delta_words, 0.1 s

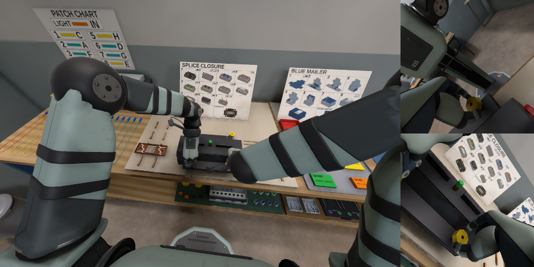R 116 481 255, 0 100 0, 20 0 98, 13, tips 14 22 104, 13 57 106, 6 38 53, -9 36 47. L -45 481 271, 1 100 0, 3 0 100, 13, tips 12 -22 104, 13 -56 105, 6 -38 53, -8 -36 47. Base. Head 6 49. Camera 583, 0 75 66, 100 0 0

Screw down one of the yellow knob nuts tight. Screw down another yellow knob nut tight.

R up 1 near 1 tipaway 0 close 13t501504499i500494499m500500500r500500500 L down 1 tipaway 0 close 13t500495499i500505499m500500500r500499500 B500500500
